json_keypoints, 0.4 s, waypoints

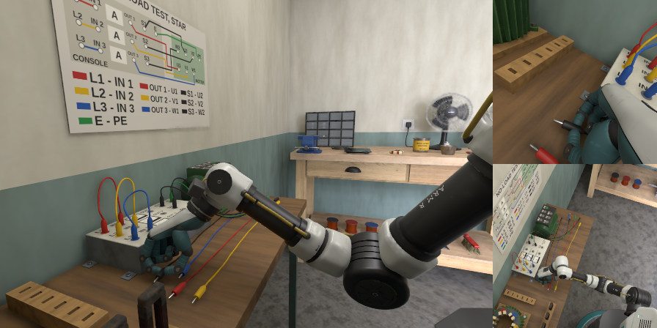R 564 -254 11, -1 36 -93, 100 7 1, 0, tips 18 36 105, 19 56 107, 7 44 67, -10 40 59, -21 40 54. Base. Camera 291 123 306, 25 -95 -17, -97 -25 -2
{"arm": {"points": [565.9, -297.8, 122.7, 554.1, -254.8, 10.8, 574.1, -253.3, 11.1], "thumb": [18.3, 36.2, 105.0], "index": [18.8, 56.1, 106.9], "middle": [6.5, 43.9, 67.0], "ring": [-9.6, 39.9, 59.2], "little": [-21.3, 39.8, 53.6]}, "base": [0.0, 0.0, 0.000]}

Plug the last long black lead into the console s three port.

{"arm": {"points": [538.5, -314.2, 163.5, 533.6, -298.1, 44.3, 553.2, -294.2, 45.7], "thumb": [19.5, 43.7, 101.7], "index": [19.8, 48.1, 103.9], "middle": [6.5, 44.9, 63.1], "ring": [-9.6, 40.9, 56.2], "little": [-21.3, 41.0, 51.0]}, "base": [-0.1, 0.0, 0.000]}
